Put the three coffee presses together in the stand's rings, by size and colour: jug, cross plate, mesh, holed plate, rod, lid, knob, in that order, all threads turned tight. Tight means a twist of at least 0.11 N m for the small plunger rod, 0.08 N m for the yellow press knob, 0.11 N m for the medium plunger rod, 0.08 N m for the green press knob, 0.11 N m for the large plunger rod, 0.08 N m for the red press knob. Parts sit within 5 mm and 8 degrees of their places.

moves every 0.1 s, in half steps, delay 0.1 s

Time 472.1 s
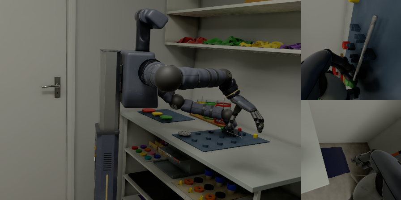C511 R600583558500600500596500471096t515488623i521606624m504606625r487607622l472604602e517532510 L627636733471570565413509452017t515469624i524437625m506437625r490460566l478461560e544591717

Li500505500m500505500
Lt500496500i500502500m499500500
Lt501498499i499502499m500502499
Lt501491497i499505498m500504498r500500498l501499498
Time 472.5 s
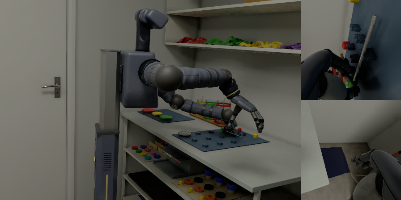C511 R600583558500600500596500471096t515488623i521606624m504606625r487607622l472604602e517532510 L627636733471570565413509452013t515467625i524440626m506439626r490460566l478461560e544591717

Lt502486495i498508497m500508497r500500497
Lt502484495i498509497m499508497l501500497
Lm499508496r500500497l501500497
Lt501485495r500500497
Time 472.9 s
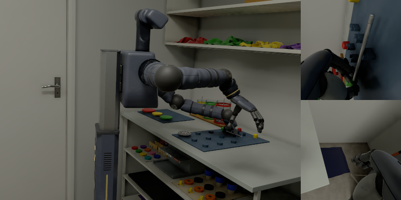C511 R600583558500600500596500471096t515488623i521606624m504606625r487607622l472604602e517532510 L627636733471570565413509452010t515465624i523441625m506440625r490460564l479461557e544591717

Lm500508497r500500497l500500498
Lt500490497i499505499m500505499r500500497l500500498
Ll500500498
L500496500m500505498r500499497l500499498
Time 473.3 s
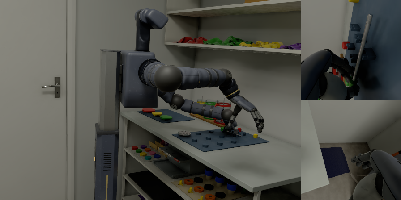C511 R600583558500600500596500471096t515488623i521606624m504606625r487607622l472604602e517532510 L627636733471570565413509452010t515466624i523441626m506440625r490460560l479461554e544591717

L498476499498500500500i499506498l500499498
L494458499496502499500
L472460496482506494500t500490497r499499498l500499498
L447472492469512491500
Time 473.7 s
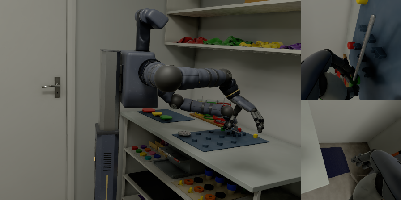C511 R600583558500600500596500471096t515488623i521606624m504606625r487607622l472604602e517532510 L626630733473573563412508453010t515466624i523441626m506440625r490459558l479459552e543591720

L428480490460516489500t500489497l500499499e418542579
L417484489451520485500t500487496i499506498m499506498r500498499
L411486488447520484500t500485495i499507497m499507497
L409488489445520486500
